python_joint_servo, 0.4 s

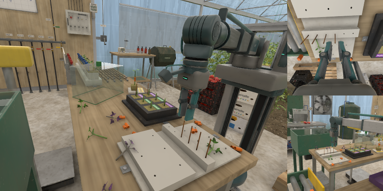R joints -19 91 165 159 0 -91 20, 789 261 978, 0 1 -100, -1 -100 -1, 16. Torso joints 695. Camera 1099 542 1174, -46 -81 -35, -88 47 7
arm.servo_j([-0.338, 1.597, 0.165, 0.159, 0.006, -1.597, 0.344])
arm.gripper.move(0.016)
torso.move(0.695)

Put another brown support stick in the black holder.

arm.servo_j([-0.340, 1.554, 0.165, 0.158, 0.000, -1.548, 0.346])
